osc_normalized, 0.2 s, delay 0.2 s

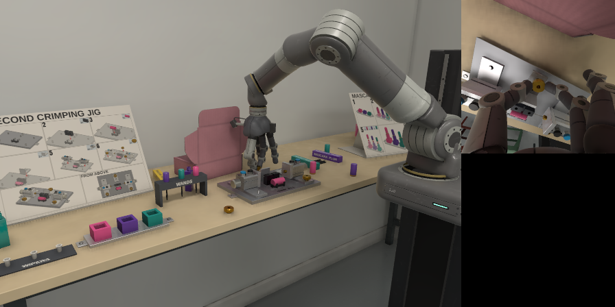R 270 -480 909, 0 0 -100, -91 -41 0, 22, tips 0 -23 175, 30 94 176, 0 23 177, -30 96 176. Base. Camera 1046 460 1283, -56 -79 -27, -82 58 0

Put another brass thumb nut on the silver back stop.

[0.000, -0.001, -0.022, 0.000, 0.000, 0.000, 0.90, 0.000, 0.000, 0.000, 0.000, 0.000, 0.000, 0.000, 0.000, 0.000, 0.000, 0.000, 0.000, 0.000, 0.000, 0.000]
